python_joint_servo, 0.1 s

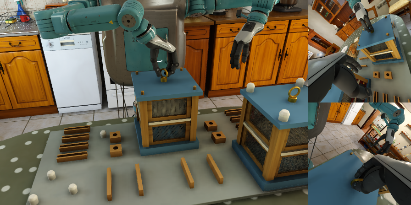R joints 98 24 -84 92 109 -65 -32, 454 9 274, 0 -2 -100, -13 99 -2, 13, tips 15 33 125, 21 60 126, 4 61 125. L joints 126 77 -113 116 106 -55 -15, 449 288 286, 0 0 -100, -64 77 0, 60, tips 15 -9 125, 21 -84 126, 4 -84 125. Torso joints 297. Base. Camera 1233 -149 591, -87 14 -48, 17 98 -3
right.servo_j([1.705, 0.417, -1.459, 1.614, 1.898, -1.138, -0.556])
right.gripper.move(0.013)
right.move_thumb(0.015, 0.033, 0.125)
right.move_index(0.021, 0.060, 0.126)
right.move_middle(0.004, 0.061, 0.125)
left.servo_j([2.196, 1.336, -1.973, 2.027, 1.854, -0.962, -0.254])
left.gripper.move(0.060)
left.move_thumb(0.015, -0.009, 0.125)
left.move_index(0.021, -0.084, 0.126)
left.move_middle(0.004, -0.084, 0.125)
torso.move(0.297)
base.move(0.000, 0.000, 0.000)

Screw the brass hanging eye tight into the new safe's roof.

right.servo_j([1.784, 0.482, -1.560, 1.812, 1.622, -0.964, 0.047])
right.gripper.move(0.012)
right.move_index(0.021, 0.060, 0.125)
right.move_middle(0.004, 0.060, 0.126)
left.servo_j([2.194, 1.335, -1.975, 2.025, 1.853, -0.960, -0.255])
left.gripper.move(0.061)
left.move_index(0.021, -0.085, 0.126)
left.move_middle(0.004, -0.085, 0.125)
